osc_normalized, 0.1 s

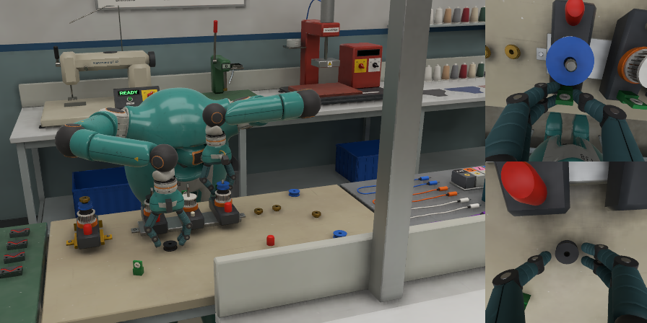R 588 -138 25, 0 0 -100, 1 100 0, 45, tips 0 -32 145, 12 31 146, -12 31 146. L 402 48 77, 2 1 -100, 5 -100 -1, 15, tips 0 15 145, 12 -17 147, -12 -17 146. Base. Camera 1866 -319 688, -90 28 -33, 30 96 -1

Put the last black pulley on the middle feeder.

[-0.001, 0.001, -0.010, 0.000, 0.000, 0.000, 0.43, 0.000, 0.035, 0.000, 0.000, -0.038, 0.000, 0.000, -0.035, 0.000, 0.001, 0.000, -0.018, 0.000, 0.000, 0.000, 0.99, 0.000, 0.000, 0.000, 0.000, 0.000, 0.000, 0.000, 0.000, 0.000, 0.000, 0.000, 0.000]
